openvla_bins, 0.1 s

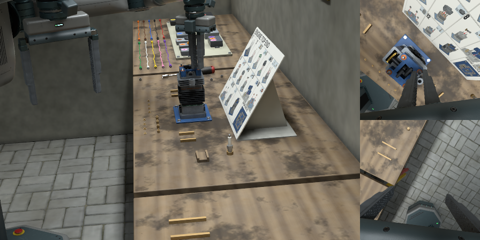R -246 -60 1263, 6 93 36, -91 20 -37, 128. L 59 -186 1975, 6 93 36, 84 15 -52, 14. Base. Camera 734, -6 -93 -36

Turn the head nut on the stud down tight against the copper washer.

128 128 128 128 128 128 255 129 128 128 126 93 115 28 128 128 128
